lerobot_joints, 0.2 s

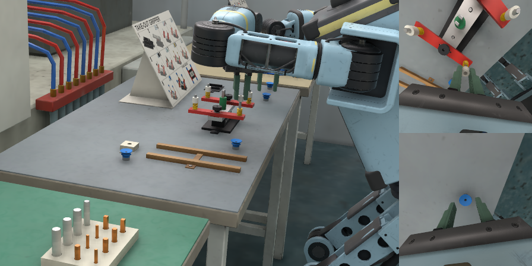R joints 127 91 -106 123 -94 83 -78, 370 -445 49, 0 1 -100, -94 -35 0, 46. L joints 123 9 -88 109 94 -92 33, 384 -29 122, 0 1 -100, -91 -41 -1, 17. Torso joints 370. Base. Camera 68 1643 581, 24 -92 -32, -96 -27 6
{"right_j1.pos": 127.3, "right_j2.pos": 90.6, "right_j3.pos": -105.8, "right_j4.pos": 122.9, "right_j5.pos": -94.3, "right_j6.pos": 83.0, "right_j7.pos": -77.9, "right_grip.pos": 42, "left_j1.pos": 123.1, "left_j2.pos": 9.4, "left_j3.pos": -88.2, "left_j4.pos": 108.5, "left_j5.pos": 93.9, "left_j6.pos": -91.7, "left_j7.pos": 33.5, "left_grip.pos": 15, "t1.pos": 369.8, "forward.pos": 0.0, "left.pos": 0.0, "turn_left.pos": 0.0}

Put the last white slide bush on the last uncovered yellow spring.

{"right_j1.pos": 127.3, "right_j2.pos": 90.6, "right_j3.pos": -105.8, "right_j4.pos": 122.9, "right_j5.pos": -94.3, "right_j6.pos": 83.0, "right_j7.pos": -77.9, "right_grip.pos": 42, "left_j1.pos": 122.8, "left_j2.pos": 9.5, "left_j3.pos": -88.5, "left_j4.pos": 108.7, "left_j5.pos": 93.4, "left_j6.pos": -91.3, "left_j7.pos": 33.6, "left_grip.pos": 9, "t1.pos": 369.7, "forward.pos": 0.2, "left.pos": -0.2, "turn_left.pos": 0.0}
